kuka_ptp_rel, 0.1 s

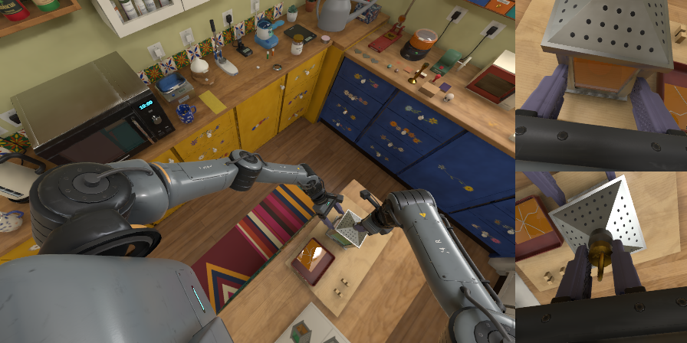R joints 84 0 -126 49 -58 17 -124, 589 -76 214, 0 0 -100, 100 0 0, 27. L joints 48 9 -82 33 -29 26 -151, 574 -8 103, 19 -77 -61, -97 -24 0, 74. Torso joints 786. Base. Camera 195 50 957, 25 35 -90, 81 -58 0

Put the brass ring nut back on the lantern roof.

R: PTP_REL {A1 -0.18, A2 -0.22, A3 -0.13, A4 -0.45, A5 0.07, A6 0.15, A7 -0.10}
R: GRIP(0.0)
